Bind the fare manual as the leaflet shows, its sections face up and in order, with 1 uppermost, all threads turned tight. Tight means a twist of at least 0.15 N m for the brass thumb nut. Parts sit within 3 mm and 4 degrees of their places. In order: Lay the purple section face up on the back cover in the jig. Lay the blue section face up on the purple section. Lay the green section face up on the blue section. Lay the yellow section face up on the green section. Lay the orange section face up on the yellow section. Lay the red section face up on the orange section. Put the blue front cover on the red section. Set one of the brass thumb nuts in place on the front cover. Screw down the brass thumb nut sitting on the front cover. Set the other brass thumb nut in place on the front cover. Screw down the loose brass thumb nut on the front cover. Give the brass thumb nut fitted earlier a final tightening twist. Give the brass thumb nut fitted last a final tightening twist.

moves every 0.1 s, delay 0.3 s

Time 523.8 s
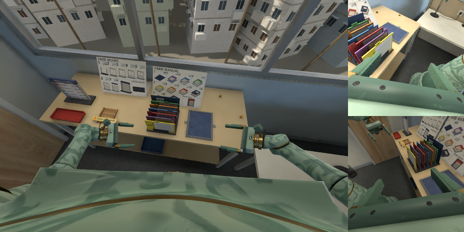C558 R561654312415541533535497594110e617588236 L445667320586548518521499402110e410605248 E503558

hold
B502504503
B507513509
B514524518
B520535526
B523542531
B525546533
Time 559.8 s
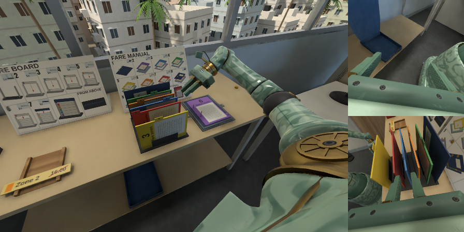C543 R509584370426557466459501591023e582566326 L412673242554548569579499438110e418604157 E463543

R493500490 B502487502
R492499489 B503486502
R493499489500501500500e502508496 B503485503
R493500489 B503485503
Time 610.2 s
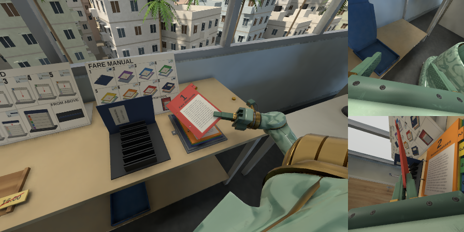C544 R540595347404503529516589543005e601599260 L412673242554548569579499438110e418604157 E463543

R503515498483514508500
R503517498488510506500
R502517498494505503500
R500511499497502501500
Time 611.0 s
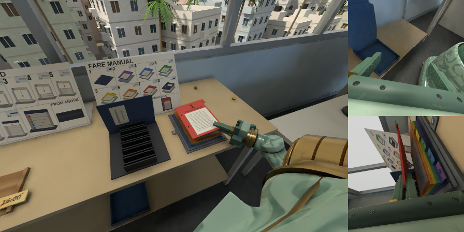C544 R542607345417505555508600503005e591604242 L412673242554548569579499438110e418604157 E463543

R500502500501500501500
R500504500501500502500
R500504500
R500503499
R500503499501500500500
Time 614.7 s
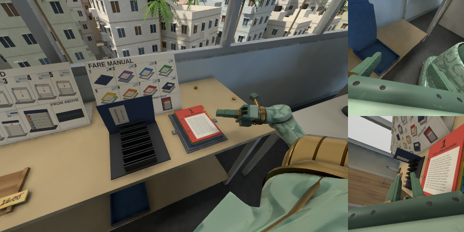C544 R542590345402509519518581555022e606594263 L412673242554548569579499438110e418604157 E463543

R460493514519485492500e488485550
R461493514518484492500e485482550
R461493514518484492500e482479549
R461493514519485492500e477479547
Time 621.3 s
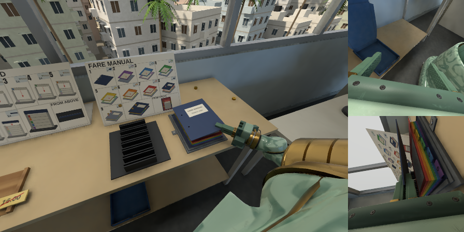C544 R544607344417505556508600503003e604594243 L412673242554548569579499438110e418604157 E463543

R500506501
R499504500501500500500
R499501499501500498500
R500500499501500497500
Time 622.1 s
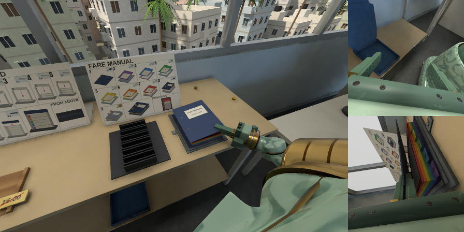C544 R544609344417507556511599505003e604594243 L412673242554548569579499438110e418604157 E463543

R500502500500500499500
hold
hold
hold
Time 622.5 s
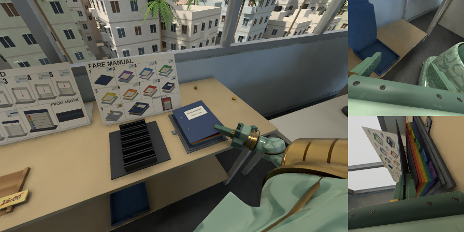C544 R544611344417508556513599505003e604594243 L412673242554548569579499438110e418604157 E463543

R500499500500500500512
hold
R501500499
hold
hold
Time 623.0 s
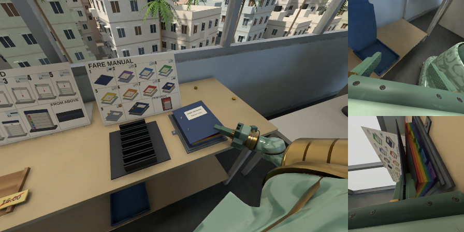C544 R544611344417508556513599505014e604594243 L412673242554548569579499438110e418604157 E463543

R503500500
R509499498
R516499496
R521500495
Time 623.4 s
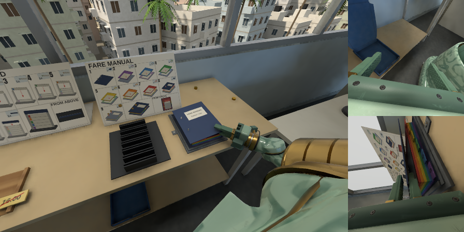C544 R544611344417508556513599506014e604594243 L412673242554548569579499438110e418604157 E463543

R523500495
R522499495
R518500496
R512500496500500500504
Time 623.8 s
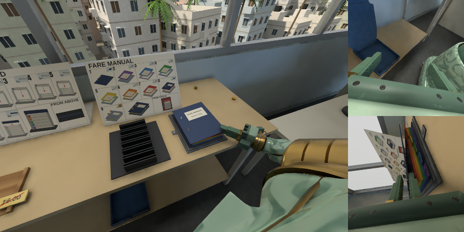C544 R551611342417508556513599506015e605592241 L412673242554548569579499438110e418604157 E463543

R505500496
R500499496500500500507
R497499496
R496500497
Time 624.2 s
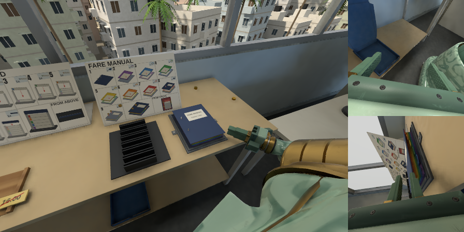C544 R558611340417508556513599506019e606590239 L412673242554548569579499438110e418604157 E463543

R496500500
R496500502
R495500503
R496499503
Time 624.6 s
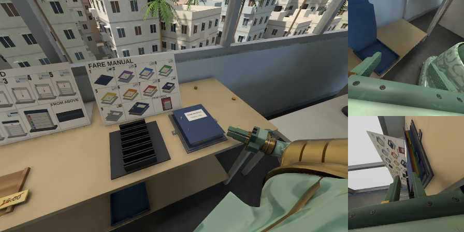C544 R557611339417508556513599506026e606590238 L412673242554548569579499438110e418604157 E463543

R498499502
R502499498
R508497494
R513491493502499496500
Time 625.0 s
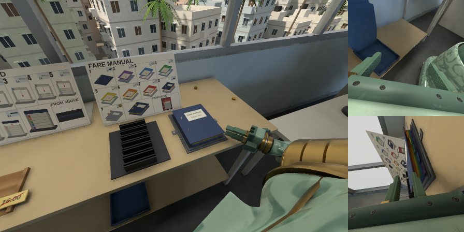C544 R555611340417508556513599506026e606590239 L412673242554548569579499438110e418604157 E463543

R514484496506498489500
R511481501509497483500
R507482506511497480500
R506487511512497479503
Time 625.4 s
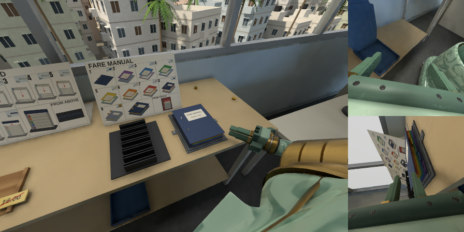C544 R559608338417511555518598508026e607588237 L412673242554548569579499438110e418604157 E463543

R507494514512496478500
R507500515512496478506
R508504516512497478500
R509506517512497478503
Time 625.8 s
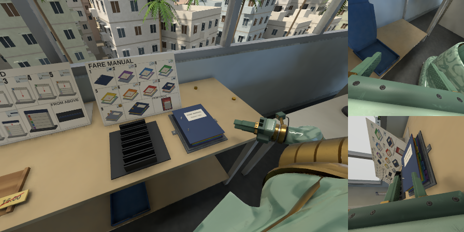C544 R562602341420525554543587523027e614579239 L412673242554548569579499438110e418604157 E463543

R509507518512497478500
R509506518512497478504e505494513
R510506518512497477500e502499513
R510506518512497478500e503496513
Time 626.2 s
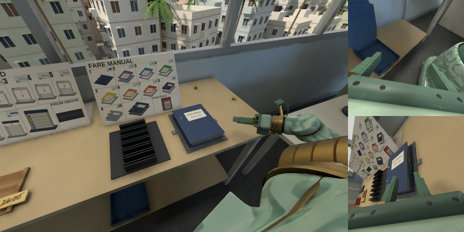C544 R566604349429542557569559542036e619573246 L412673242554548569579499438110e418604157 E463543

R510505518512497478500e502498512
R509505515510498480500e500501510
R507503513508498483500e501499509
R505502509506499489500e502497505
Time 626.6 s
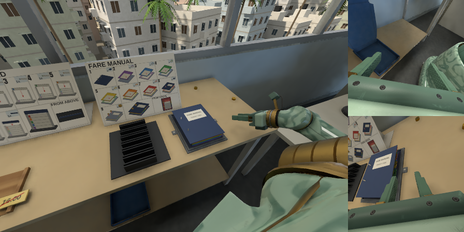C544 R571607357442553562581524554040e621571253 L412673242554548569579499438110e418604157 E463543

Re501498502
R501500500501500499500
hold
hold
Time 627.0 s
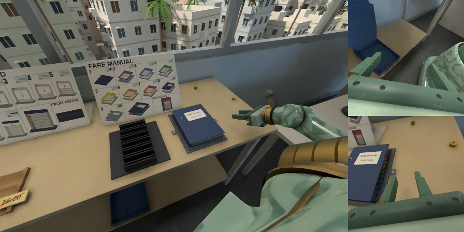C544 R573608362453557567582500558040e622571256 L412673242554548569579499438110e418604157 E463543

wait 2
B499496502
B498490505
B496484508
B495477511
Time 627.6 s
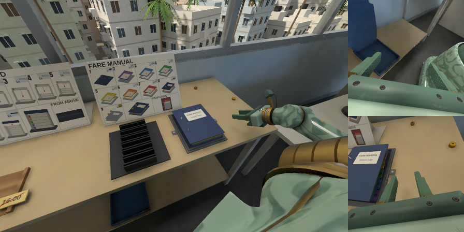C544 R573608362453557567582500558040e622571256 L412673242554548569579499438110e418604157 E463543

B494471514
B492466517
R500500500 B491461519
B491457521
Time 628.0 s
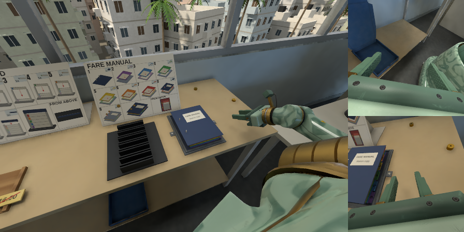C543 R573608362453557567582499558040e622571257 L412673242554548569579499438110e418604158 E463543

B490454522
B489452523
B489452523
B490451524
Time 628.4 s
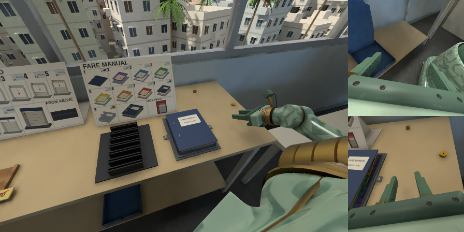C543 R573608362453557567582499558040e622571257 L412673242554548569579499438110e418604158 E463543

B490452523
B490455522
B491459520
B492463518
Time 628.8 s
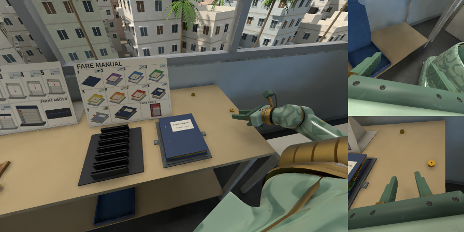C543 R573608362453557567582500558040e622571257 L412673242554548569579499438110e418604158 E463543

B493467516
B494473513
B495479510
B496486507
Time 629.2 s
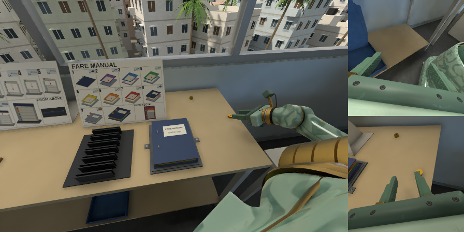C544 R573608362453557567582500558040e621571256 L412673242554548569579499438110e417604157 E463543

B498493504
hold
hold
hold
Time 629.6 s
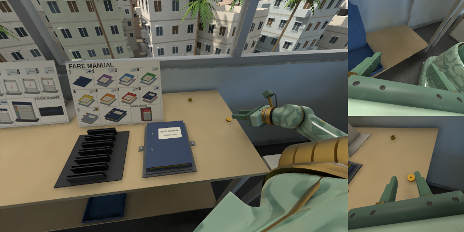C544 R573608362453557567582500558040e621571256 L412673242554548569579499438110e417604157 E463543

hold
R498508505
R495516511500500500497
R494521516
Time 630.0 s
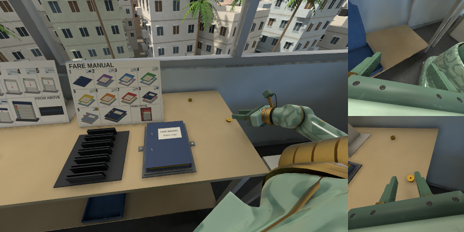C544 R573608362453557567582500558040e622571256 L412673242554548569579499438110e418604157 E463543

R495523516
R496521511
R497516506
R498512503
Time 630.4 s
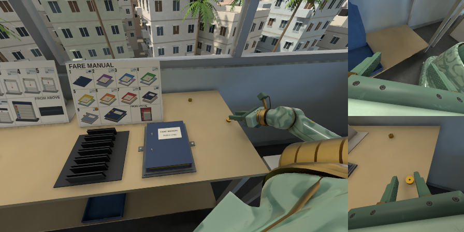C544 R571615366453557567582500558037e620573261 L412673242554548569579499438110e418604157 E463543

R499509501
R500505501499500500497
hold
R500500500500500500500
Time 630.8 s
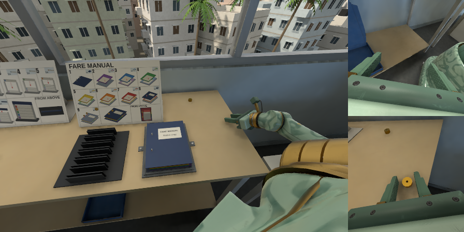C544 R570622370453557567582500558037e618577265 L412673242554548569579499438110e418604157 E463543

R500499499500500500485
hold
hold
R500500500
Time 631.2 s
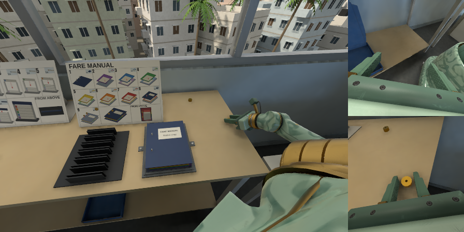C544 R570624370453557567582500558034e618577266 L412673242554548569579499438110e418604157 E463543

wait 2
R494487498
R486475495
R476467492500498500500
R466464489500495500500
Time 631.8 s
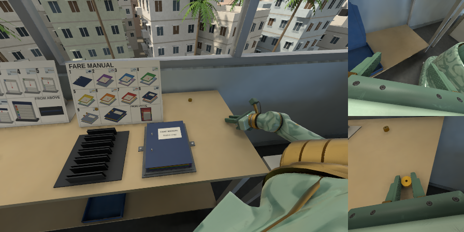C544 R570624370453558567582500558023e618577266 L412673242554548569579499438110e418604157 E463543

R454471485500490500500
R445482481500484500500
R440491479500480501500
R439496477500478501500
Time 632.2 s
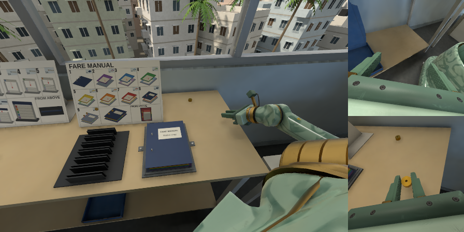C544 R562613367451558566580500559023e620574267 L412673242554548569579499438110e418604157 E463543

R438498476500477501500e494488539
R438498476500477500500e492482546
R437498476500476500500e486480552
R439498477500477501500e480475555
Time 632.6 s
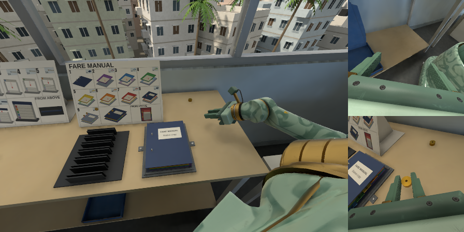C544 R534605358435558550560500580023e619572277 L412673242554548569579499438110e418604157 E463543

R451498480500481501500e479474548
R465499485500486500500e481496529
R470499488500488500500e479525514
R468498488500488501500e476536509
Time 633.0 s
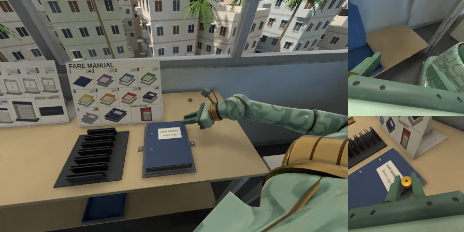C544 R507605347422558524530500595023e613563299 L412673242554548569579499438110e418604157 E463543

R467498488500488501500e473532510
R474498490500490500500
R487499494
hold
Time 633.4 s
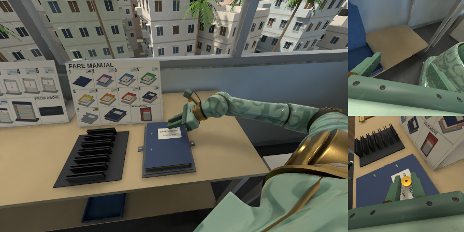C544 R492604341419557508510500599023e603569308 L412673242554548569579499438110e417604157 E463543

R500499499
R500499500500499500500
hold
hold
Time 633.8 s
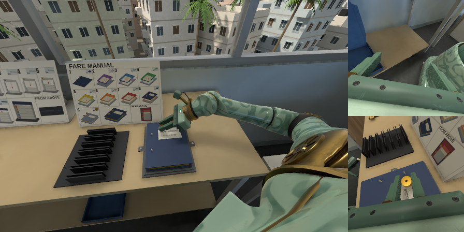C544 R485604338418558501501500600023e597575311 L412673242554548569579499438110e418604158 E463543

hold
R491501498
R482503497
R479507497500501500500
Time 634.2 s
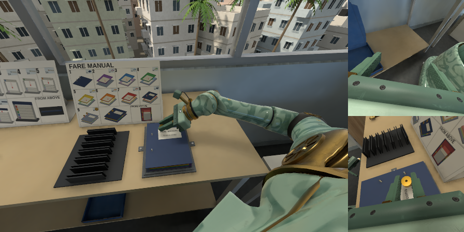C544 R485604338418558500500500600023e597575311 L412673242554548569579499438110e418604158 E463543

R479510497
R484509497
R491507498
R496503498
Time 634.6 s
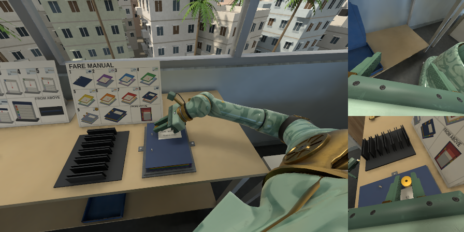C544 R479606337418558500500500600023e592579312 L412673242554548569579499438110e418604157 E463543

R499501499
R500500500
hold
hold
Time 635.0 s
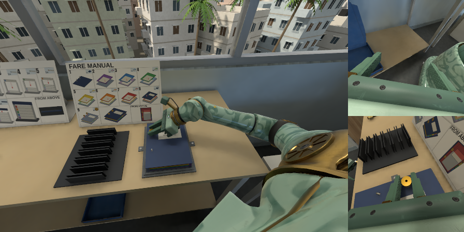C544 R473609336418558501501500600023e587584313 L412673242554548569579499438110e418604157 E463543

R500500500
R500501500
R500502500
R501503500
R501504500
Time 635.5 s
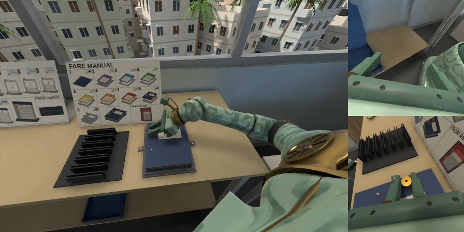C544 R473610337418558501501500600023e587584312 L412673242554548569579499438110e418604158 E463543

R500504500
hold
R500500499
hold
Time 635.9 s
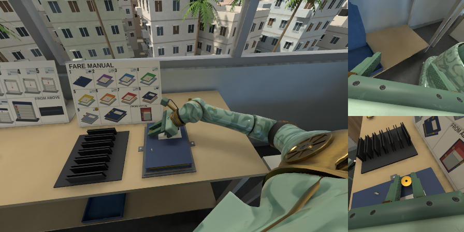C544 R473611337418558501501500600023e587584312 L412673242554548569579499438110e418604158 E463543

hold
R500500500500500500517
hold
R501499500
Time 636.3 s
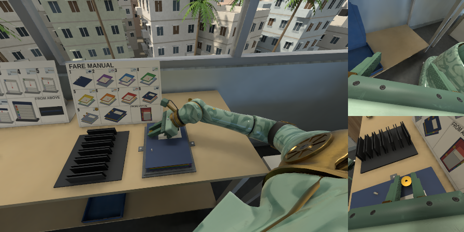C544 R473612336418558501501500600023e587585312 L412673242554548569579499438110e418604158 E463543

hold
R500499499500500500504
R500495499
R500492500501499499500
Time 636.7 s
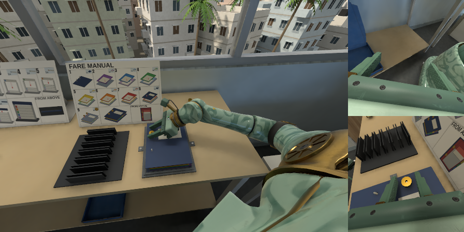C544 R473612337418558501501500600040e587584312 L412673242554548569579499438110e418604158 E463543

R500491500507494492500
R501493499514488483497
R501495500517482475500
R502498500517478470500
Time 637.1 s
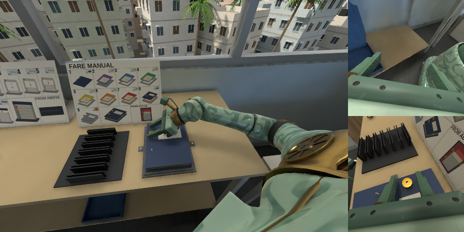C544 R473610336420559500499498600044e586584313 L412673242554548569579499438110e418604158 E463543

R502500499516474467500
R502502499514471466497
R502503499511468467500
R502504500508466471500
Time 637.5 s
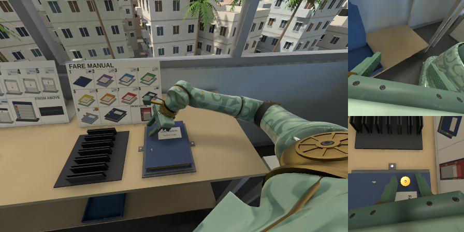C544 R474608336443582499471481594041e576574325 L412673242554548569579499438110e418604158 E463543

R502503499505466479500
R501501499503466487497
R500500499501468494500
R500500500500471498500e495495501
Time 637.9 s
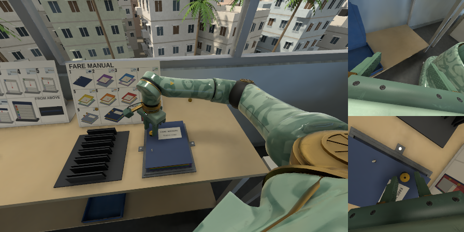C544 R475610337491600500420493560038e554561335 L412673242554548569579499438110e418604158 E463543

R500499500500474499500
R500499499500479500500
R500499499500487501500
hold
